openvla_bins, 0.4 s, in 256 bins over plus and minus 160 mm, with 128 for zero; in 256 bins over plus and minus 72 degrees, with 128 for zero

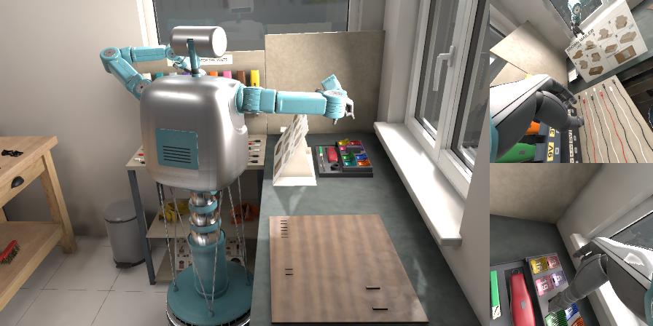R 475 -207 1926, 5 90 43, 86 -26 43, 72, tips 15 -12 123, 15 105 124, 7 44 74. L -220 -355 1964, 5 90 44, -97 15 -20, 30, tips 15 -24 125, 21 -69 125, 4 -69 125. Base. Camera 878, -5 -90 -44

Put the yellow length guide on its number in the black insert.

done
